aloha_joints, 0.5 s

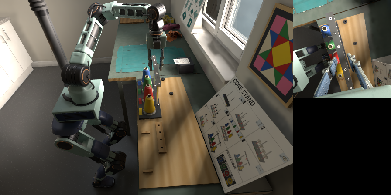R joints -75 58 -106 106 55 94 53, 436 95 236, 0 0 -100, 100 0 0, 41. Torso joints 276. Base. Camera 352 -696 727, 2 74 -67, 100 -6 -3
[-1.304, 1.013, -1.846, 1.846, 0.962, 1.648, 0.927, 0.30, 0.276, 0.000, 0.000, 0.000]

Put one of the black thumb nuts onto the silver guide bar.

[-1.266, 0.971, -1.846, 1.744, 0.929, 1.694, 0.878, 0.30, 0.276, 0.000, 0.000, 0.000]
